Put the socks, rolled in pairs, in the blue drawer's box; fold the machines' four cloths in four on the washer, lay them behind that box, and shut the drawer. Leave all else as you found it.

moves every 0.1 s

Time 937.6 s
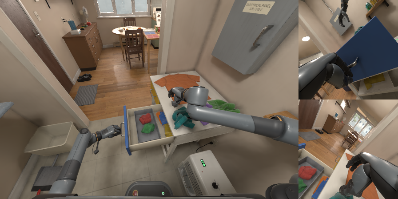C546 R537612354496598520481480596056t516510624i527583625m506583625r484584621e619564269 L441683337546582533433557452000t515462623i524451623m506452623r487449621e420622233 E500546

L529500505500502500500
L529500505
L529500505500502500500
L529500505
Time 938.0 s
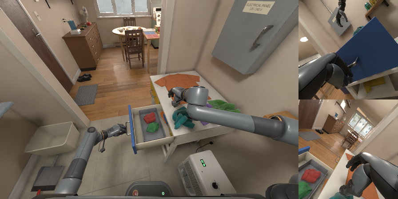C546 R537612354496598520481480596056t516510624i527583625m506583625r484584621e619564269 L452683339547582533432557453000t515462623i524451623m506452623r487449621e423623235 E500546

L529500505
L530500505500502500500
L530500505
L530500505499502501500
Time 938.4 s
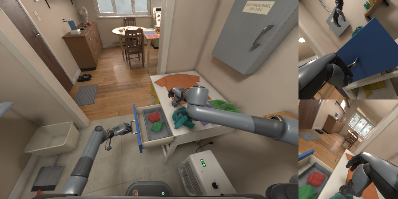C546 R537612354496598520481480596056t516510624i527583625m506583625r484584621e619564269 L461683341547582532432557454000t515462623i524451623m506452623r487449621e427624236 E500546

L529500505499502501500
L529500505500502500500e502500507
L529500505500502500500e497499508
L528500505e500500508
